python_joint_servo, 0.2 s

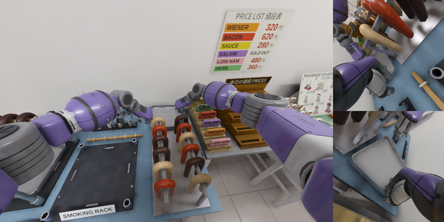R joints 96 44 -82 50 106 -45 -84, 667 -341 822, 33 -28 -90, 37 92 -15, 0, tips 15 38 124, 23 52 124, 6 52 124, -10 40 61. L joints 105 6 -93 55 92 -49 -67, 631 -74 860, 45 12 -89, 21 95 23, 17, tips 15 -31 124, 23 -63 125, 6 -63 125, -10 -40 66. Torso joints 419. Base. Camera 169 -32 1309, 71 -28 -64, -37 -93 0
right.servo_j([1.678, 0.760, -1.435, 0.865, 1.847, -0.785, -1.461])
right.gripper.move(0.000)
right.move_thumb(0.015, 0.038, 0.124)
right.move_index(0.023, 0.052, 0.124)
right.move_middle(0.006, 0.052, 0.124)
right.move_ring(-0.010, 0.040, 0.061)
left.servo_j([1.840, 0.106, -1.621, 0.962, 1.614, -0.857, -1.177])
left.gripper.move(0.017)
left.move_thumb(0.015, -0.031, 0.124)
left.move_index(0.023, -0.063, 0.125)
left.move_middle(0.006, -0.063, 0.125)
left.move_ring(-0.010, -0.040, 0.066)
torso.move(0.419)
base.move(0.000, 0.000, 0.000)

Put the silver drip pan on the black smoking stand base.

right.servo_j([1.705, 0.755, -1.496, 0.911, 1.843, -0.750, -1.397])
right.move_thumb(0.017, 0.055, 0.118)
right.move_index(0.022, 0.046, 0.122)
right.move_middle(0.006, 0.047, 0.122)
right.move_ring(-0.010, 0.041, 0.059)
left.servo_j([1.841, 0.106, -1.621, 0.963, 1.614, -0.857, -1.176])
left.move_index(0.024, -0.064, 0.126)
left.move_ring(-0.010, -0.040, 0.067)
